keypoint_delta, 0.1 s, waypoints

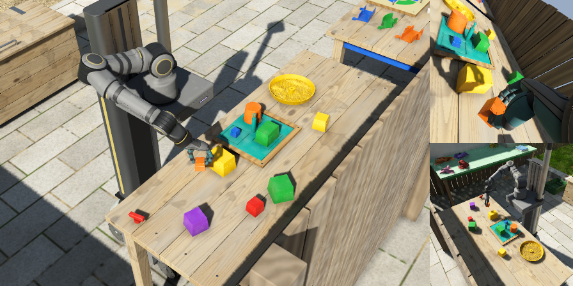R -69 1224 1194, 0 100 0, 100 0 3, 29, tips 13 18 104, 18 59 106, 3 59 106. Base. Camera 1335, -1 69 72, 100 2 0

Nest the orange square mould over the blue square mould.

R556490604517501488481501512t501513497i500491498m500496499 B500499500
